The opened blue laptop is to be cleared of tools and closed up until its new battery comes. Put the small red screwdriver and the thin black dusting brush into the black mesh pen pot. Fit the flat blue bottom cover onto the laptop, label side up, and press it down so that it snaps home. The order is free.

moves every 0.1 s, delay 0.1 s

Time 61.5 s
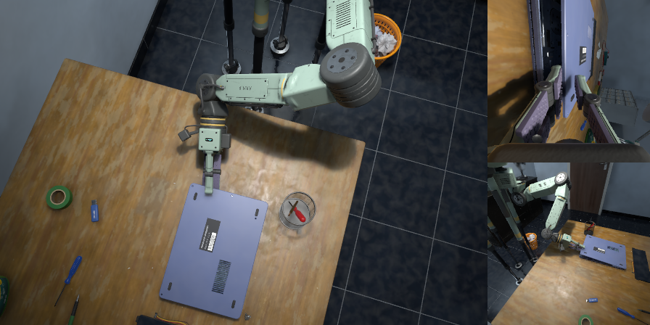C575 R477754304495539408490408462016e550676341

hold
R501501503
R502502506
R502503508
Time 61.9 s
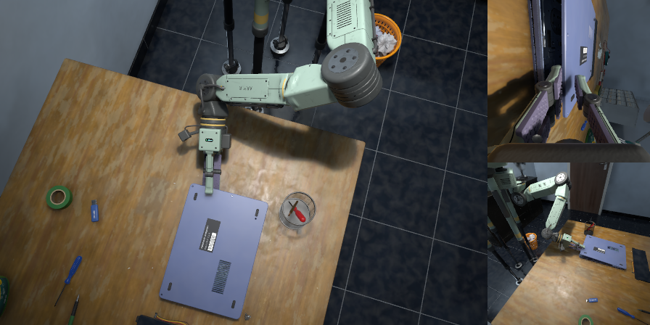C575 R477755305495539408490408462016e550676341

R502504508
R501505507
R501506505
R501506503
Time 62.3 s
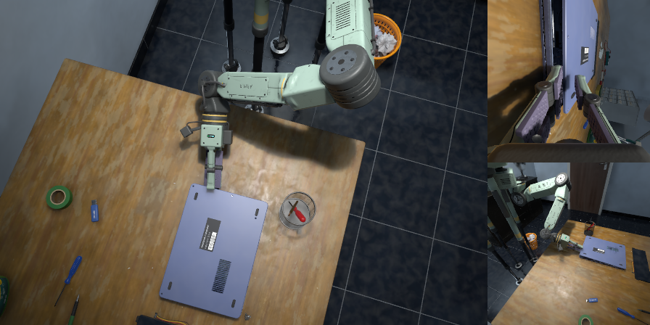C575 R478756307495538408490408462016e549677341

R501506502
R501506503
R501504503
R501499505501500500500
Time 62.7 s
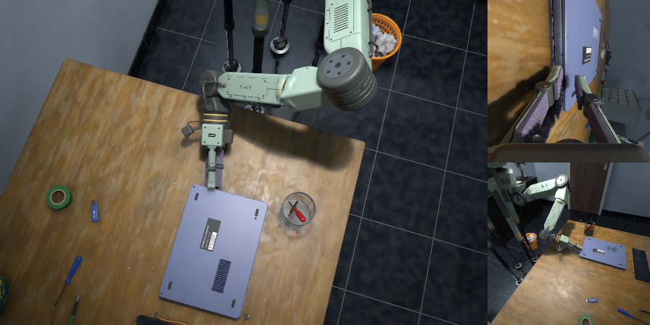C575 R478759309495538408490408462016e548680340

R501494506503500500500
R501488505508500500500
R501484501512499500484e524489502
R501483497515498501500e531497500
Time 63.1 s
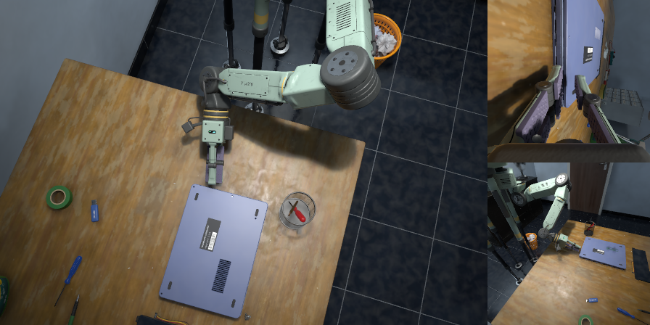C575 R479756311495546411490411455016e554676341

R501485491516498501500e533503499
R501490478515499501500e529505500
R502497466513499501500
R503502456513499501500
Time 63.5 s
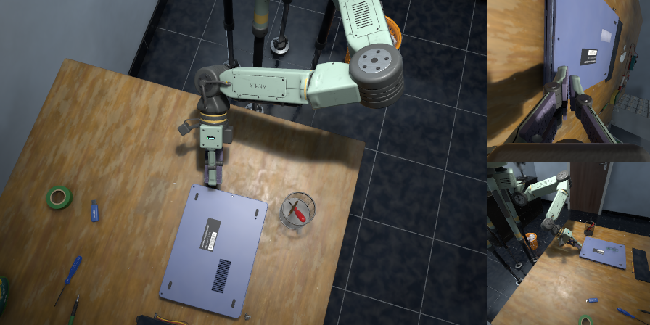C575 R479750305496564423493423437000e565677341

R503503450515499501500
R503503455513500501500
R502503463510500501500
R501502476507500500500
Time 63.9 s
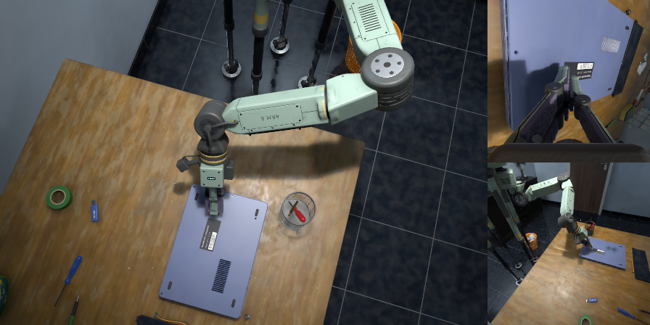C575 R481752285497577437494437423000e568681340

R501501484505500500500
R501502488503500500500
R501504489502500500500
R500509493502500500500
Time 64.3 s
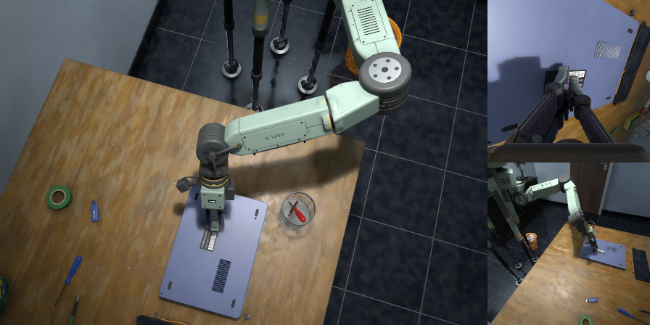C575 R481752278497582443495443418000e567683339

R500511496
R501508498
hold
R500500500
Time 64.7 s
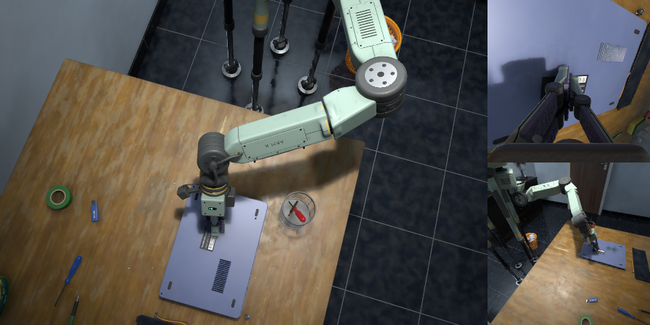C575 R481756277497583444494444417000e567685339

hold
R500501500
R500504500
R500507500
R500506500
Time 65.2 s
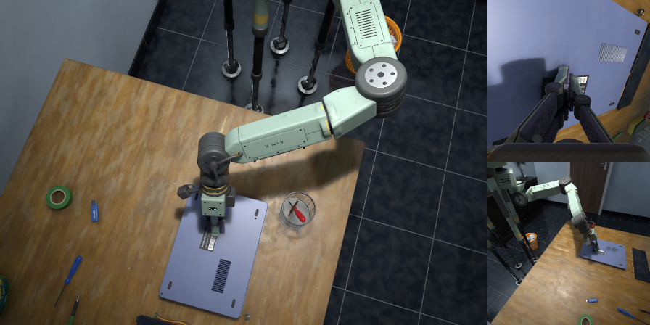C575 R481757277497583444494444418000e566686339

R501505501
R501505502
R502505503501500500500
hold
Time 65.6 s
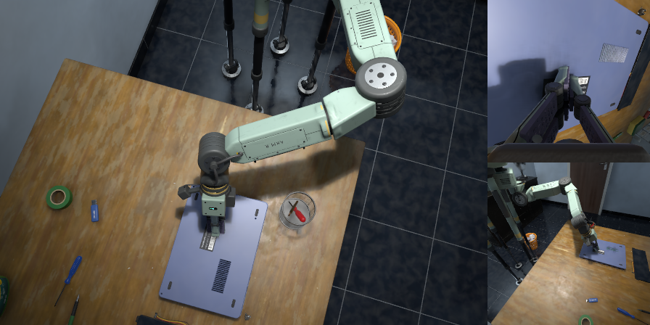C575 R481757277497582443495443418000e567686339

R502505501
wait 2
R501506501
R501509501
R501512501
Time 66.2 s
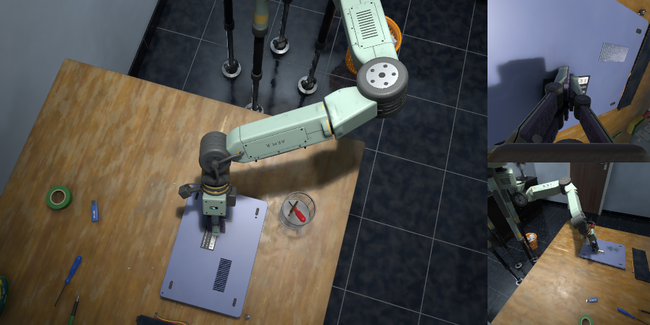C575 R481757277496582443495443418000e567686339

R501514501
R501516501
R501518501
R502519501
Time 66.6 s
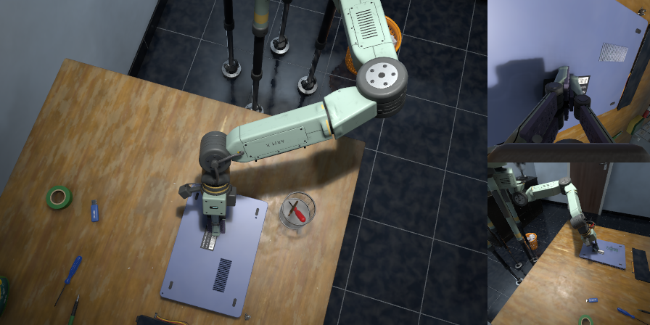C575 R481757277496581442495442419000e567686339

R502520501
hold
R502521501
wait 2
R502506501
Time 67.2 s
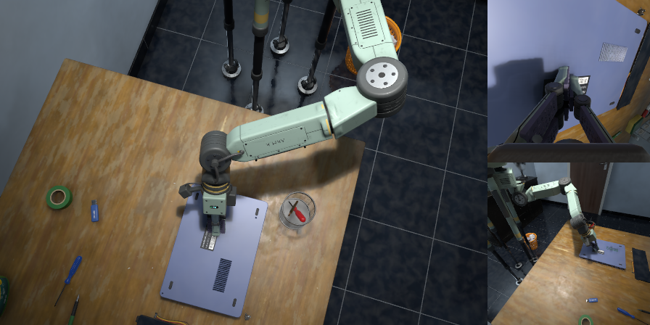C575 R481758277496581442495441419000e567686339

R502490502
R502472503
R501457506501500500540
R503457514500500500540
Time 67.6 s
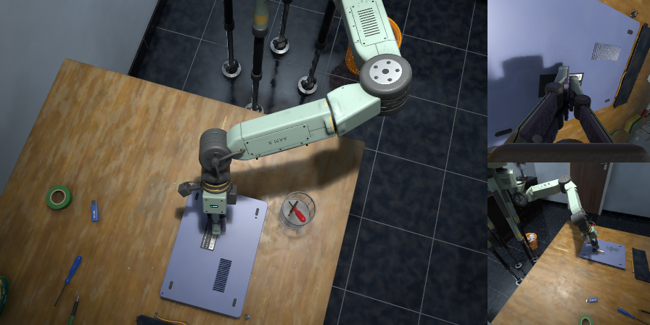C575 R482747278497583444495444417000e569681340

R506462522500500500540
R508465529500499500540e516489506
R509466533501499500540e517494505
R508471531501500499540e515501503
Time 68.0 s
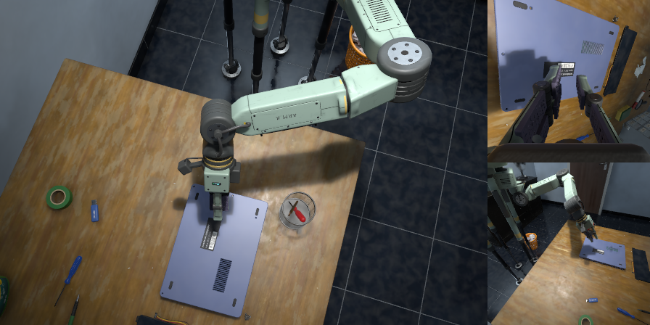C575 R484734288496583444495444418024e573675343

R507476524500500499540e510502502
R504487515500500499532
hold
hold
